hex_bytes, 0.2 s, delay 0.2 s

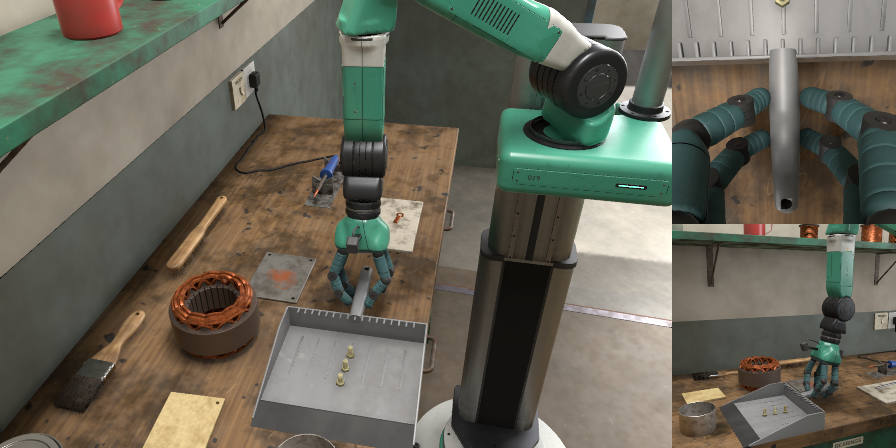R 26 673 769, -3 96 -27, -98 2 21, 21, tips 19 -17 148, 18 20 147, -18 18 147, -18 -19 146. Camera 724, -2 56 83, 100 3 0

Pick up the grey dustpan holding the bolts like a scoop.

800800800800800800FDF80094C7648006637118006386FE800979713
